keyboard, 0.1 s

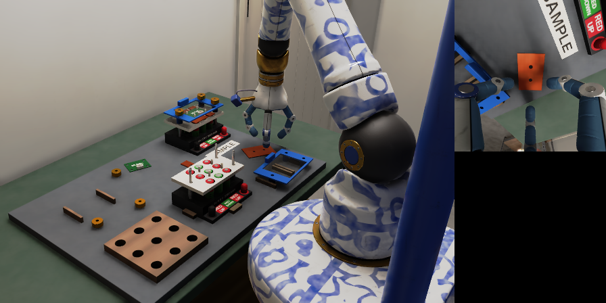R 111 577 1117, 0 100 -1, 14 1 99, 59, tips 0 -38 140, 33 19 140, -32 19 139. Base. Camera 630, 1 48 88, 100 -2 0

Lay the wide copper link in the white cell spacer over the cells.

> f8
